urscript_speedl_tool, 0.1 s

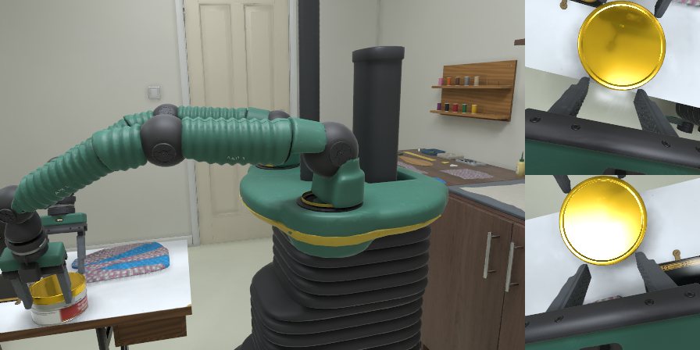R -520 448 916, 7 94 -33, -97 0 -22, 70. L -489 449 783, -8 94 33, 97 0 23, 70. Base. Camera 520, -1 23 97, 100 3 0

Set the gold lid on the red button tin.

speedl(in_tool([-0.004, 0.003, 0.021, 0.00, 0.00, 0.00]), a=5) # right
rq_move(93) # right
speedl(in_tool([-0.005, -0.001, 0.024, 0.00, 0.00, 0.00]), a=5) # left
rq_move(94) # left
set_base([0.000, 0.000, 0.00])
